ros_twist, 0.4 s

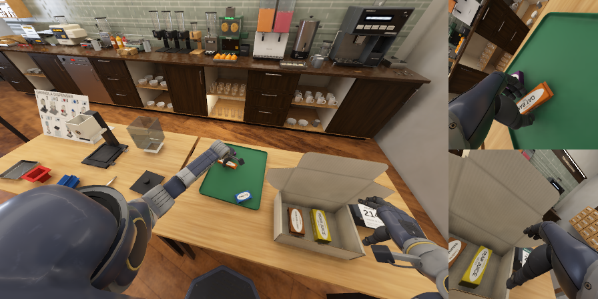R 426 -299 203, 34 3 -94, 94 8 34, 96, tips 15 -12 123, 21 106 124, 4 106 125, -13 107 122, -28 104 102. L 621 232 24, 1 17 -98, -100 9 1, 45, tips 15 -17 125, 21 -76 126, 4 -76 126, -13 -76 122, -28 -78 110. Base. Camera 108 32 679, 65 27 -71, 39 -92 0

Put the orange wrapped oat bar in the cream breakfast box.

right_twist: {linear: {x: 0.000, y: 0.000, z: 0.000}, angular: {x: 0.00, y: 0.00, z: 0.00}}
right_gripper: {position: 0.096}
right_thumb: {thumb_x: 0.000, thumb_y: 0.000, thumb_z: 0.000}
right_index: {index_x: 0.000, index_y: 0.000, index_z: 0.000}
right_middle: {middle_x: 0.000, middle_y: 0.000, middle_z: 0.000}
right_ring: {ring_x: 0.000, ring_y: 0.000, ring_z: 0.000}
right_little: {little_x: 0.000, little_y: 0.000, little_z: 0.000}
left_twist: {linear: {x: -0.001, y: 0.002, z: -0.005}, angular: {x: 0.00, y: 0.00, z: 0.00}}
left_gripper: {position: 0.016}
left_thumb: {thumb_x: 0.000, thumb_y: -0.018, thumb_z: 0.000}
left_index: {index_x: 0.000, index_y: 0.019, index_z: 0.000}
left_middle: {middle_x: 0.000, middle_y: 0.017, middle_z: 0.000}
left_ring: {ring_x: 0.000, ring_y: 0.018, ring_z: 0.000}
left_little: {little_x: 0.000, little_y: 0.018, little_z: -0.001}
cmd_vel: {linear: {x: 0.000, y: 0.000}, angular: {z: 0.000}}
